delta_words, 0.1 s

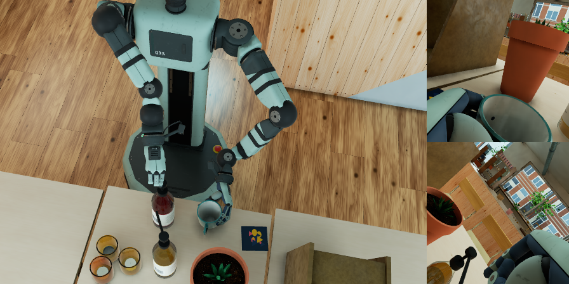R -72 1365 748, 3 94 -34, 10 -34 -93, 0, tips 18 37 68, 15 41 105, 5 37 63, -8 34 56. L 90 1645 789, -65 42 -63, -69 0 72, 74, tips 12 7 104, 17 -81 106, 3 -78 105, -10 -77 102. Camera 1715, 5 83 55, 100 -6 0

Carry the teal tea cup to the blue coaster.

R right 0t500500500i500500500m500500500r500500500 L up 19 tipaway 0 close 15t500478503i500507501m500510499r500503500
